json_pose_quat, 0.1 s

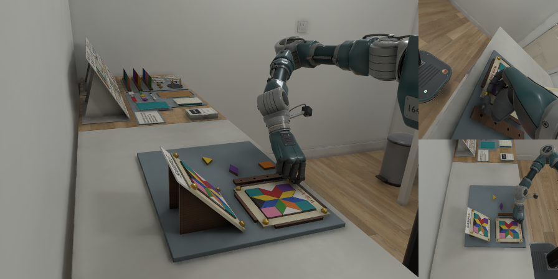R 343 -149 841, 0 -1 -100, 1 100 -1, 3, tips 18 33 107, 19 57 108, 7 44 65, -10 41 58, -22 41 52. Base. Camera 831 564 1287, -31 -88 -37, -94 33 2
{"arm": {"position": [0.343, -0.149, 0.841], "rotation": [0.001, 0.004, 1.000, -0.003], "gripper": 0.003, "thumb": [0.018, 0.033, 0.107], "index": [0.019, 0.057, 0.108], "middle": [0.007, 0.044, 0.065], "ring": [-0.010, 0.041, 0.058], "little": [-0.022, 0.041, 0.052]}, "base": [0.000, 0.000, 0.000]}

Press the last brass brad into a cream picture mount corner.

{"arm": {"position": [0.343, -0.149, 0.839], "gripper": 0.000, "thumb": [0.019, 0.045, 0.100], "index": [0.021, 0.044, 0.100], "middle": [0.007, 0.045, 0.065], "ring": [-0.010, 0.042, 0.057], "little": [-0.021, 0.040, 0.053]}}
